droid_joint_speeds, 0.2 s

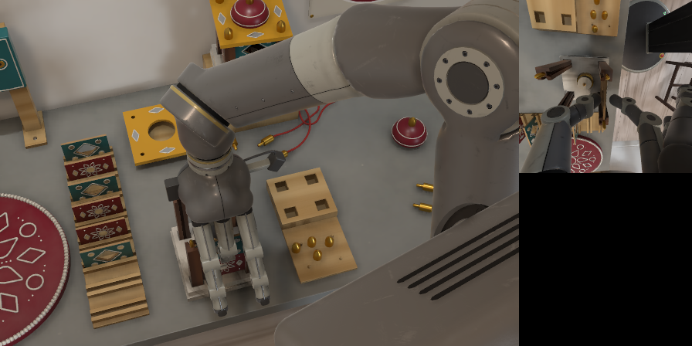R joints 33 16 52 126 -29 59 -155, 429 103 965, -10 1 -99, -97 23 10, 13, tips 0 -20 176, 30 120 161, 0 17 178, -30 118 162. Torso joints 740. Base. Camera -81 334 1931, 50 -29 -82, -49 -87 1

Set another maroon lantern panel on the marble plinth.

[0.07, -0.16, 0.09, -0.15, 0.10, 0.30, -0.22, 0.91, 0.000, 0.000, 0.000, 0.000, 0.012, -0.011, 0.000, 0.000, 0.000, 0.000, 0.015, -0.010, 0.000, 0.000, 0.000, 0.00]
